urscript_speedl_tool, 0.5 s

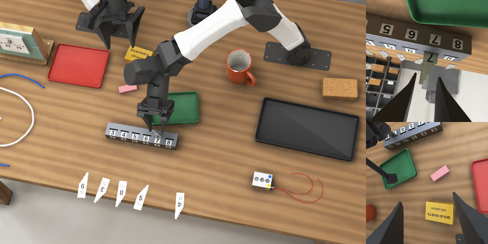R -260 1491 864, 21 83 -52, -94 32 13, 75. L -159 1569 638, -14 64 -76, 98 -1 -19, 31. Camera 1647, -5 92 39, 100 5 0

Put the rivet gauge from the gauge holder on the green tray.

speedl(in_tool([0.000, 0.000, 0.000, 0.00, 0.00, 0.00]), a=5) # right
rq_move(0) # right
speedl(in_tool([0.001, -0.002, 0.007, 0.00, 0.00, 0.01]), a=5) # left
rq_move(162) # left
